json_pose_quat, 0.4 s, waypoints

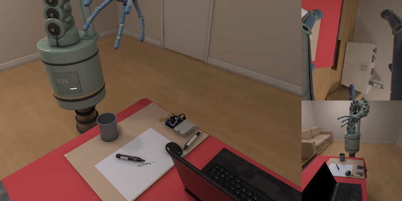R 395 319 1234, 83 -23 -51, 0 -91 42, 182, tips 0 -100 192, 95 -31 192, 59 81 192, -59 81 192, -95 -31 192. Camera 1111 468 1452, -82 -5 -57, -2 100 -4
{"arm": {"position": [0.395, 0.319, 1.234], "rotation": [0.188, 0.863, 0.100, 0.458], "gripper": 0.182, "thumb": [0.000, -0.100, 0.192], "index": [0.095, -0.031, 0.192], "middle": [0.059, 0.081, 0.192], "ring": [-0.059, 0.081, 0.192], "little": [-0.095, -0.031, 0.192]}}

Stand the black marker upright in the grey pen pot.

{"arm": {"position": [0.395, 0.319, 1.171], "rotation": [0.187, 0.863, 0.105, 0.458], "thumb": [0.000, -0.098, 0.192], "index": [0.093, -0.030, 0.192], "middle": [0.058, 0.079, 0.192], "ring": [-0.058, 0.079, 0.192], "little": [-0.093, -0.030, 0.192]}}
